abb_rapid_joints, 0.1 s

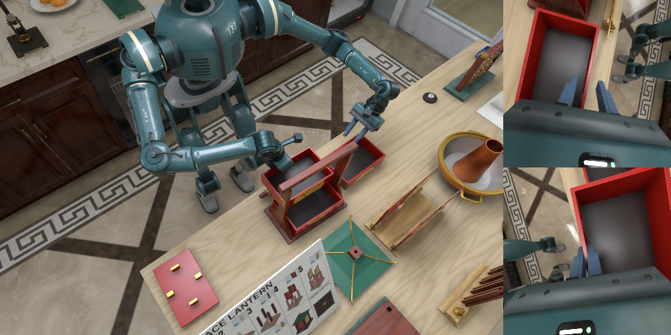R joints 72 20 -81 91 -97 68 -22, 458 52 126, 0 45 -89, 100 0 0, 6. L joints 35 53 -28 81 -91 89 -75, 480 334 87, 3 -52 -86, -100 -7 1, 36. Torso joints 394. Base. Camera 887 -358 1064, -44 27 -86, 54 84 -1
T_ROB_R: MoveAbsJ [72.2,20.0,-81.0,91.5,-97.1,67.9,-22.0], vmax, fine, tool0;
T_ROB_R: g_MoveTo 5.7;
T_ROB_L: MoveAbsJ [35.1,53.2,-28.5,80.9,-90.8,89.2,-75.2], vmax, fine, tool0;
T_ROB_L: g_MoveTo 35.7;
Set_torso [394.4];
Set_base [0.0,0.0,0.0];

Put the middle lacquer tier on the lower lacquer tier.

T_ROB_R: MoveAbsJ [72.3,17.4,-80.5,83.0,-95.4,67.8,-28.4], vmax, fine, tool0;
T_ROB_R: g_MoveTo 0.0;
Set_base [-0.1,-0.1,0.0];
